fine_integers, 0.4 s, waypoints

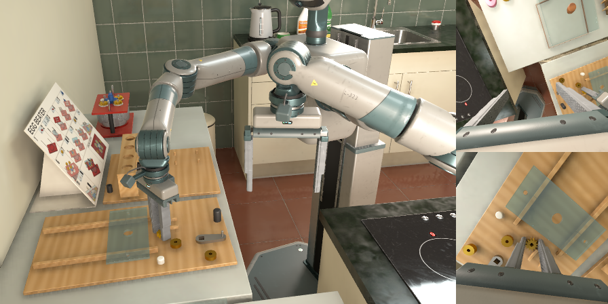R 629 218 24, 0 0 -100, 32 -95 0, 32. L 413 475 263, 0 0 -100, 91 -42 0, 128. Base. Camera 807 1164 743, -33 -83 -46, -93 37 -1
62875,21756,2396,30988,5118,24,3247,41333,47506,26317,26461,16929,-12,12800,0,0,0

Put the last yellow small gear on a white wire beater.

62930,21602,3375,30976,5113,73,2656,41333,47516,26311,26462,16931,-15,12800,0,0,-4
